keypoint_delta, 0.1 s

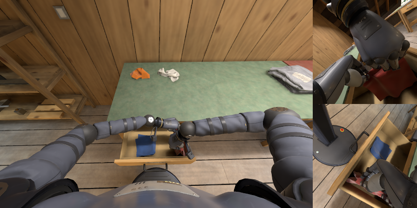R 142 662 183, 47 88 1, -88 47 -2, 0, tips 13 37 125, 22 52 126, 1 51 126, -13 48 122, -28 49 110. L 139 662 287, 46 89 1, -89 46 -2, 0, tips 17 -42 124, 21 -57 126, 3 -52 125, -12 -47 122, -27 -50 109. Base. Head 0 52. Camera 1453, 0 79 62, 100 0 0

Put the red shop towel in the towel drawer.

R483507499499499500499499500t506536481i497481490m504488493r500500500l500500500 L482507499t503470484i499520491m501509495r500500500l500500500 B500500500
